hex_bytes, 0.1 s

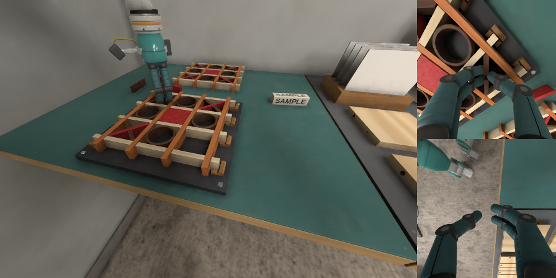R 212 121 1, 0 100 1, 19 0 98, 15, tips 0 -17 145, 12 15 147, -12 16 146. L -126 187 375, 0 100 -4, -45 4 89, 3, tips 0 10 144, 12 -11 146, -12 -10 146. Base. Head 42 42. Camera 1041, 0 67 75, 100 0 0

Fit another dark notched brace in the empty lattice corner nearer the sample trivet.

800800800800800800E0C8008008008008008008008008008078107857FA7FA7F1EF68008108018007EC8008007E9801800800800800800
